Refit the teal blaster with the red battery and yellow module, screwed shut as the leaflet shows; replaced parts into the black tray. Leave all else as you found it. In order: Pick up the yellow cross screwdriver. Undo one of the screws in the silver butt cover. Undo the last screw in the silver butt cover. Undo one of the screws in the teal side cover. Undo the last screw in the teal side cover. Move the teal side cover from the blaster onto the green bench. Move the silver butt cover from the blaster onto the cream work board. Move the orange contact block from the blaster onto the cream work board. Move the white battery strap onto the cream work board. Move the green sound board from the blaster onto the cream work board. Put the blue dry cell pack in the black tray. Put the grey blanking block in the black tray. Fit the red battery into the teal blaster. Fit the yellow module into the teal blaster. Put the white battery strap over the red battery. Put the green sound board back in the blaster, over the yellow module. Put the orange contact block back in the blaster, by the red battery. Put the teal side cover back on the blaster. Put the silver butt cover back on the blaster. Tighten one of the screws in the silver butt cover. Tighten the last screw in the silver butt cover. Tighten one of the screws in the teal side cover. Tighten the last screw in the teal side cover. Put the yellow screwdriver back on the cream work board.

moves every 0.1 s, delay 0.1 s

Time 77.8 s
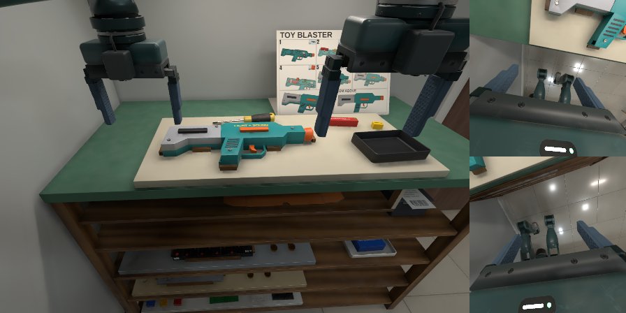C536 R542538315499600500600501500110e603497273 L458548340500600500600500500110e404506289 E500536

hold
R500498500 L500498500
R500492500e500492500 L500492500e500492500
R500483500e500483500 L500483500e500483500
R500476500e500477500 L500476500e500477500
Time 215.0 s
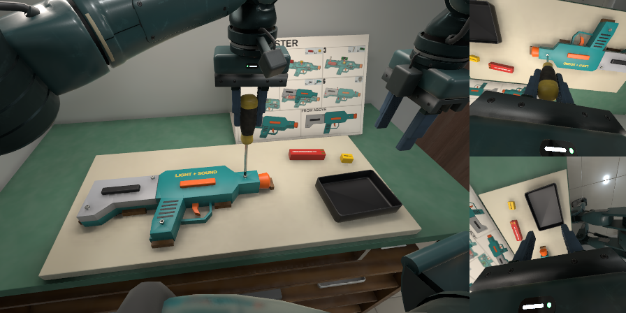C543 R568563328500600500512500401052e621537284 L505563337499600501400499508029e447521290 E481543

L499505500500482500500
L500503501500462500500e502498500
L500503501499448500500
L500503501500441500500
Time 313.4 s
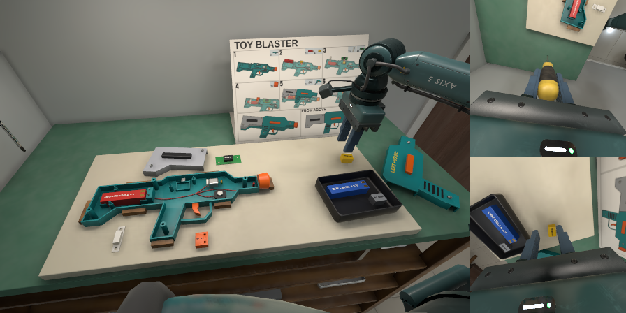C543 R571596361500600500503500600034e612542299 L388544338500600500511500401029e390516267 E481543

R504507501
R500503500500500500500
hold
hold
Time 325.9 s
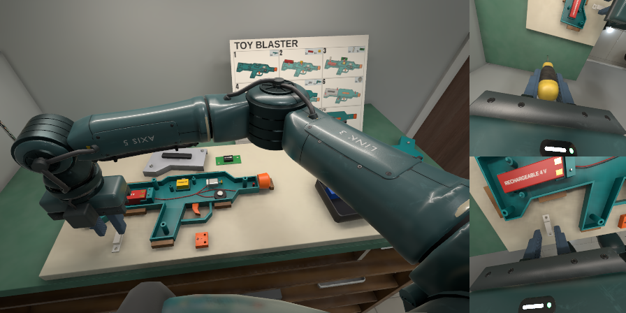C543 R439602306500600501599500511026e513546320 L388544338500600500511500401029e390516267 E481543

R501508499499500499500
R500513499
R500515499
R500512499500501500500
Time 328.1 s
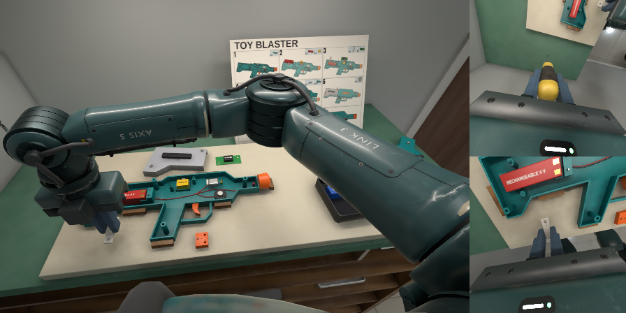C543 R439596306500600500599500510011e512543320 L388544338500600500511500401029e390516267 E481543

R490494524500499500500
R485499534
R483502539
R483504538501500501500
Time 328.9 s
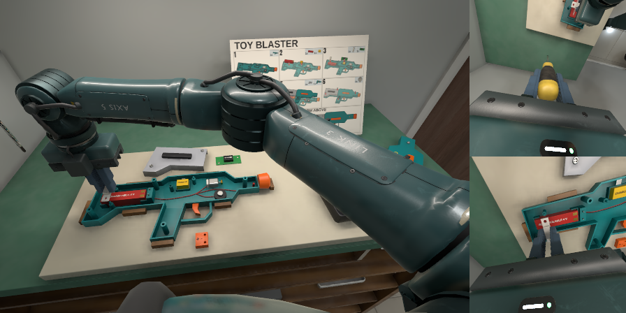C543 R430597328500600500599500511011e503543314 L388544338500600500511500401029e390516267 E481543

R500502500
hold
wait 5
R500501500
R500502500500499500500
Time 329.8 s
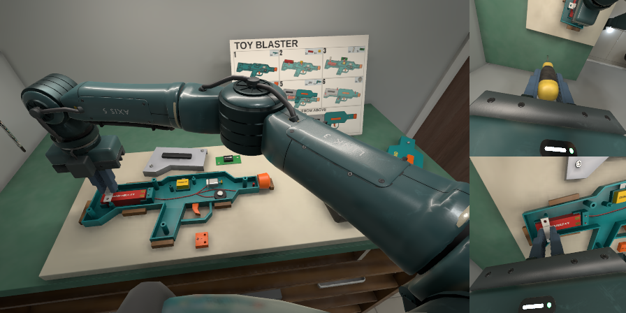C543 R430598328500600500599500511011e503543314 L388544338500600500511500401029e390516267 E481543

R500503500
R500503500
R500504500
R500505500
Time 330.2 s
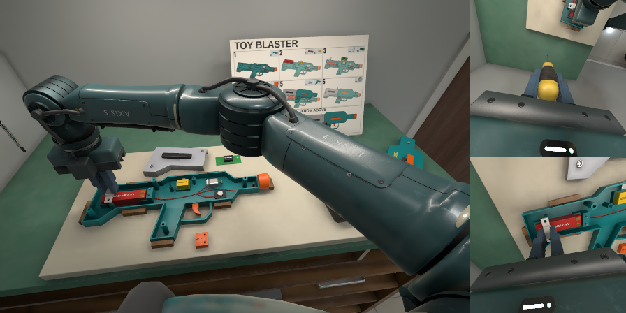C543 R430599328500600500599500512011e503544314 L388544338500600500511500401029e390516267 E481543

R500507500
R500508500
R500506500
R500504500
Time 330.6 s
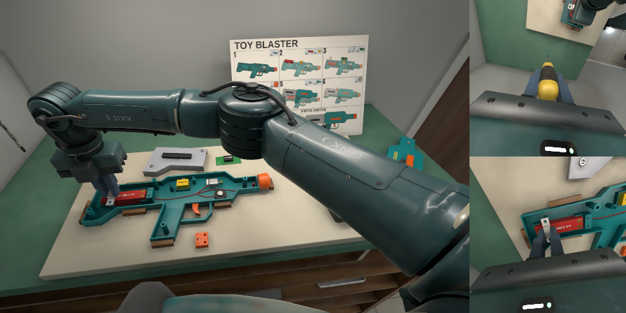C543 R430602328500600500599500512011e503545313 L388544338500600500511500401029e390516267 E481543

hold
hold
R500502500
R500500500500500499512
hold
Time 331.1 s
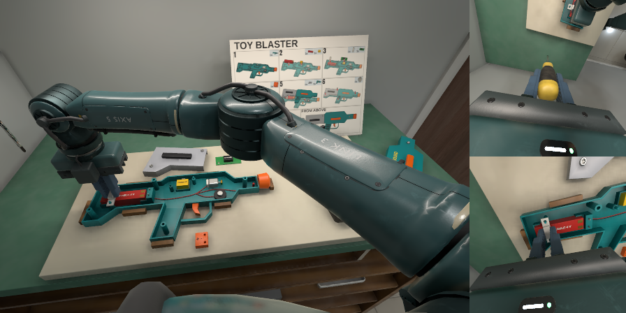C543 R430602328500600500599500512013e503545313 L388544338500600500511500401029e390516267 E481543

hold
hold
hold
R500496500
R500493500
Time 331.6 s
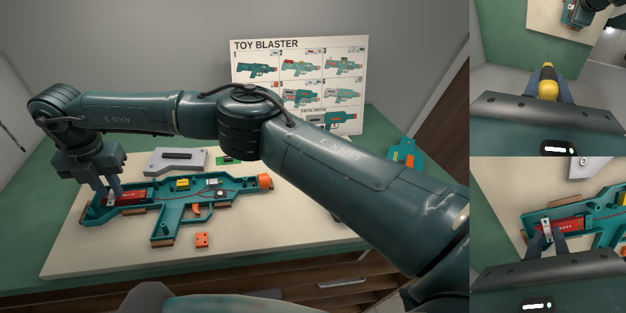C543 R430602328501600500599500512023e503545313 L388544338500600500511500401029e390516267 E481543

R500489500
R501486501500501500507
R507483504500505500500
R516483509500511500500
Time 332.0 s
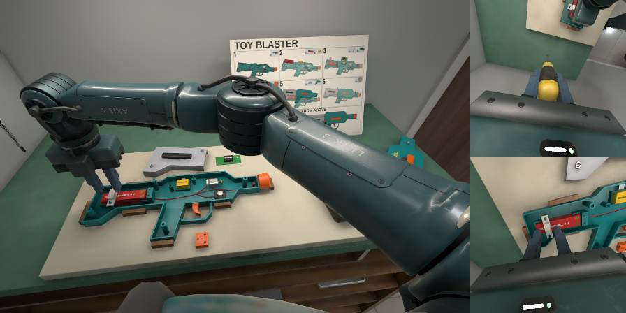C543 R431596329500600500600500509030e504542314 L388544338500600500511500401029e390516267 E481543

R529487516500520500500
R542492523500529500500
R552497529500536500500
R556500532500540500500
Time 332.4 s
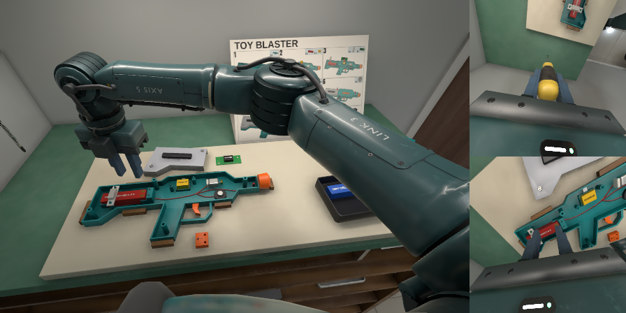C543 R444592336500600500597500478030e515540321 L388544338500600500511500401029e390516267 E481543

R557501532500541500500
R558502531499541500500
R558502532499541499500
R557502532500540499500
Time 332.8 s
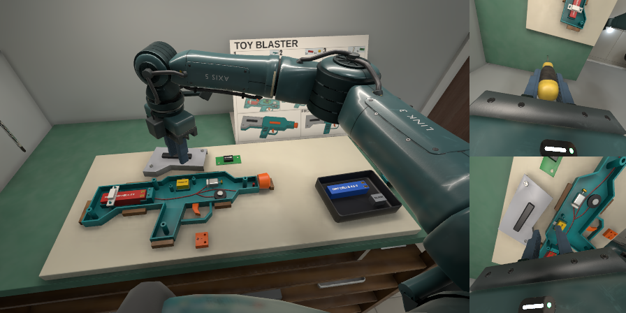C543 R471593351500600500562500422030e543541329 L388544338500600500511500401029e390516267 E481543

R553504530500538499500
R548507526500534500500
R536512519500525500500
R523516512500516500500
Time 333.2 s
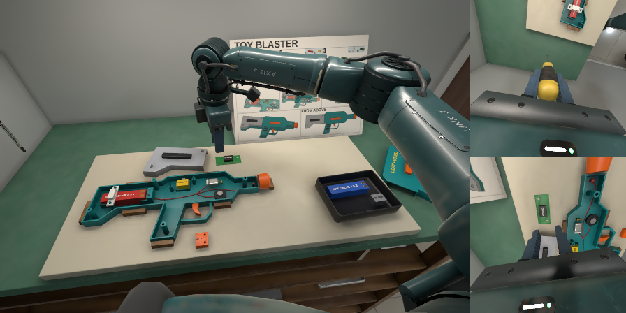C543 R491596362500600500519500402030e559543329 L388544338500600500511500401029e390516267 E481543

R510513506500507499500
R503507503
R500505500500500500500
R500507499
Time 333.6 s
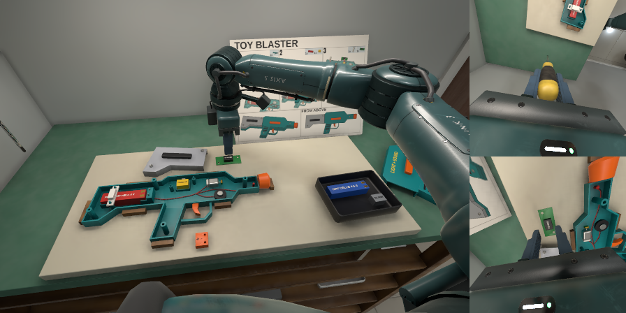C543 R494600363500600500512500401030e560545329 L388544338500600500511500401029e390516267 E481543

R500506500
hold
hold
hold
hold
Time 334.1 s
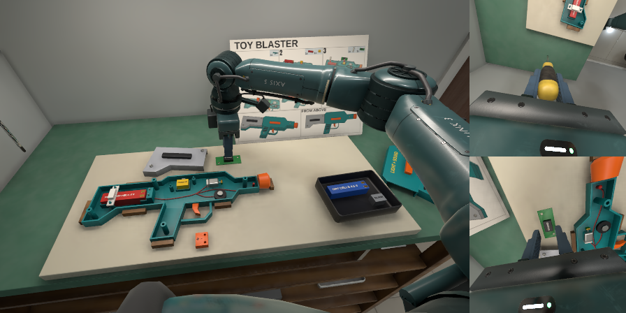C543 R494601363500600500512500401030e560545329 L388544338500600500511500401029e390516267 E481543

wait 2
R500504499
R500508499
R501513499
R501515500
R500513500
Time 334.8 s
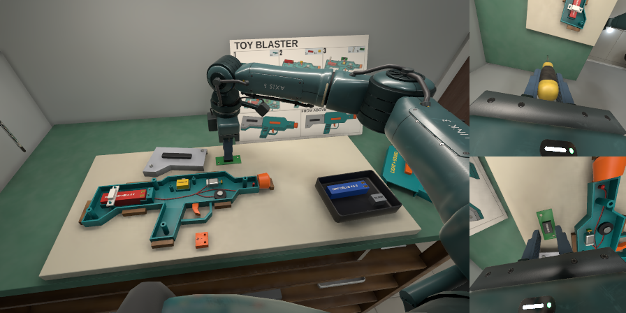C543 R494605363500600500512500401030e560547329 L388544338500600500511500401029e390516267 E481543

R500509500
hold
hold
hold
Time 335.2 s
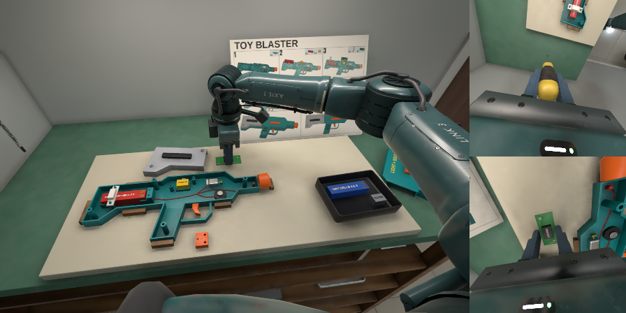C543 R494608363500600500512500401030e560549328 L388544338500600500511500401029e390516267 E481543

R500500500500501500470
hold
hold
hold
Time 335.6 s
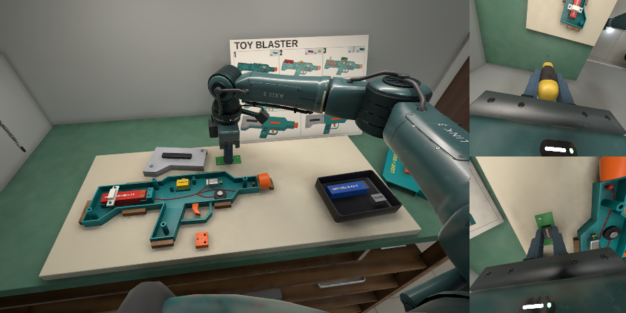C543 R494608363500600500511500401017e560549328 L388544338500600500511500401029e390516267 E481543

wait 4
R500497500
R500492500
R500486500
R500482500
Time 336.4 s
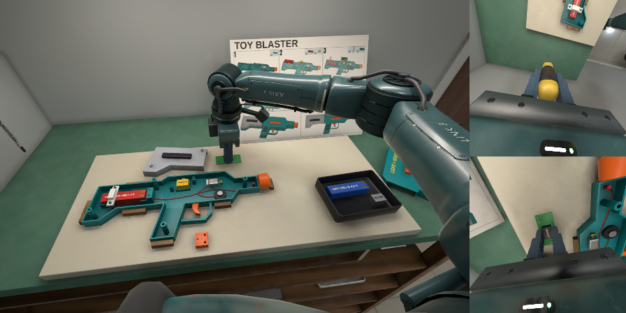C543 R494607363500600500511500401017e560548328 L388544338500600500511500401029e390516267 E481543

R500477500
R499474499
R495476496
R489483490
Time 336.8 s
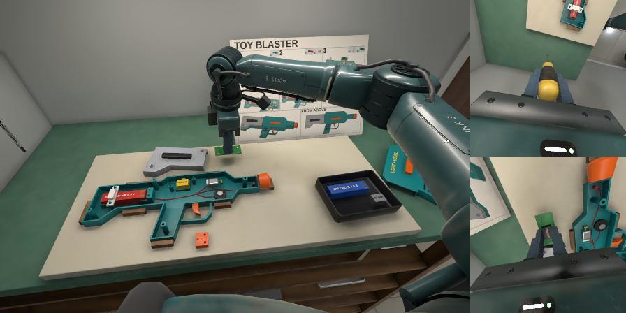C543 R494598363500600500511500401017e561544329 L388544338500600500511500401029e390516267 E481543

R480491482
R472497474
R465501468
R462502465
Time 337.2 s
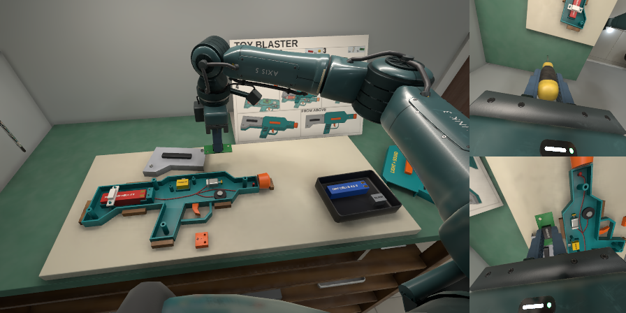C543 R484593354500600500511500401017e553542329 L388544338500600500511500401029e390516267 E481543

R464504466
R468505470
R476509477
R485512486
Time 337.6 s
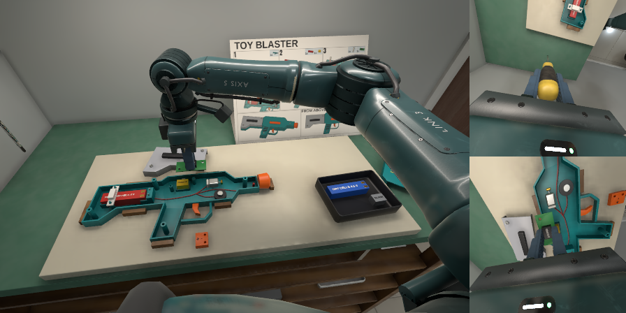C543 R471594342500600500511500401017e544543329 L388544338500600500511500401029e390516267 E481543

R493512494
R498509498
R500505500
hold
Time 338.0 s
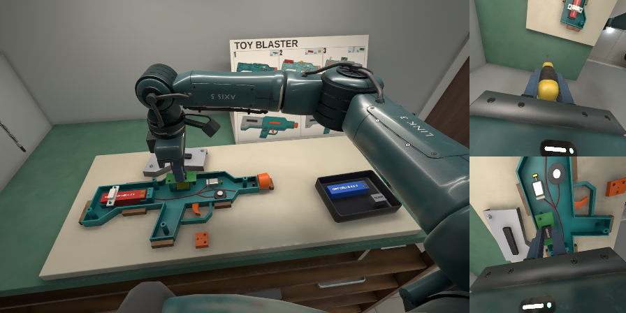C543 R467599338500600500511500401017e541545329 L388544338500600500511500401029e390516267 E481543

R500500500501499500500
R500500500
R500500500500500500500
hold
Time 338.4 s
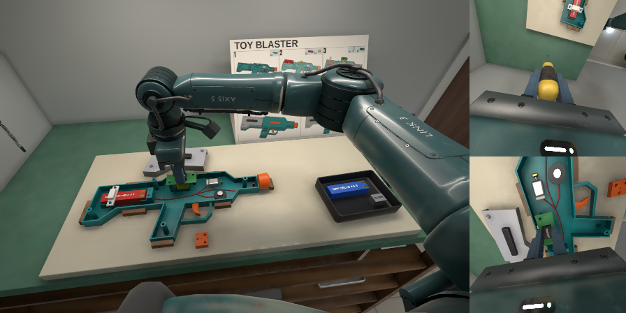C543 R467599338500600501512501401017e541545329 L388544338500600500511500401029e390516267 E481543

hold
R500501501
R499502501
R499504501
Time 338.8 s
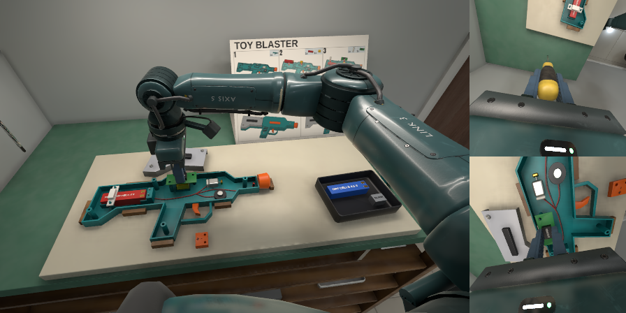C543 R467600338500600500512500401017e541546329 L388544338500600500511500401029e390516267 E481543

R500505500
R500507500
R500507500
R500506500
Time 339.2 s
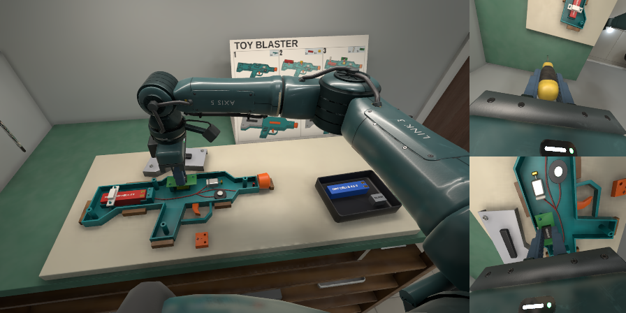C543 R467602339500600500512500401017e541546329 L388544338500600500511500401029e390516267 E481543

R500504500
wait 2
R500501500
R500500500500500500510
hold
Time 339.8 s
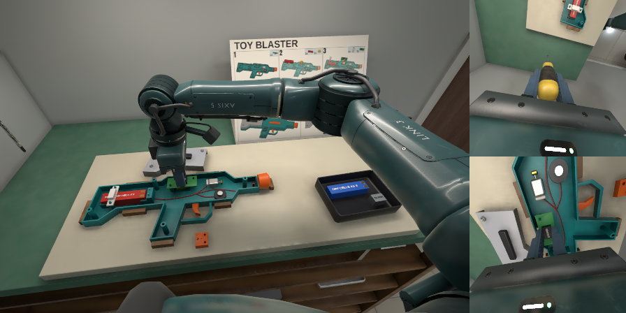C543 R467603339500600500512500401017e541547329 L388544338500600500511500401029e390516267 E481543

hold
hold
R500499499
R500496499
R500492500
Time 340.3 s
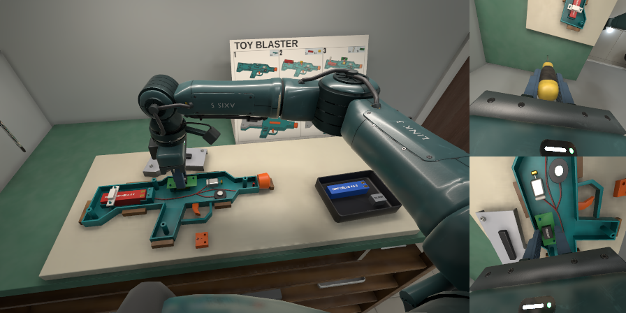C543 R467603338500600500512500401027e541547329 L388544338500600500511500401029e390516267 E481543

R500487501
R501484500500499500509
R503484495500494500500
R505486489500487500500
